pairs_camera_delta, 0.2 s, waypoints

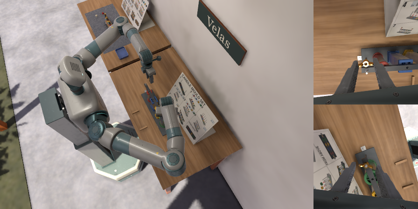R 69 109 1392, 6 45 89, -100 -4 8, 54. L -48 -183 1541, 7 45 89, 51 75 -42, 40. Base. Camera 2335, -6 -45 -89

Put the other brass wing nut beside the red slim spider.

R: position x=+0 y=+0 z=+0 | L: position x=-31 y=+12 z=-9 rotation rx=-0.4 ry=-1.1 rz=+0.1 grip=-39 | base forward=+0 left=+0 turn_left=+0.0
